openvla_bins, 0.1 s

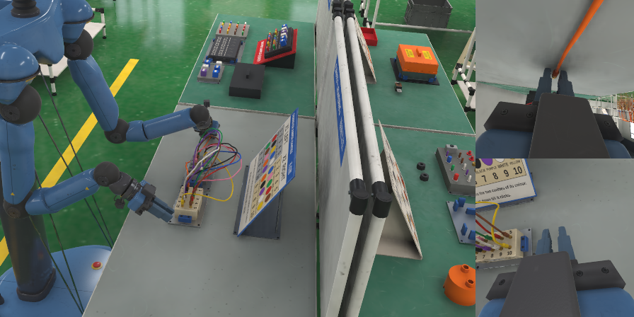R -214 172 1633, 78 57 28, -11 56 -82, 15. L -111 -100 2219, 15 29 95, -95 -21 21, 15. Base. Camera 1189, 6 -83 -56

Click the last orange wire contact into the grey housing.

128 128 128 128 128 128 42 128 128 128 128 128 128 0 128 128 128
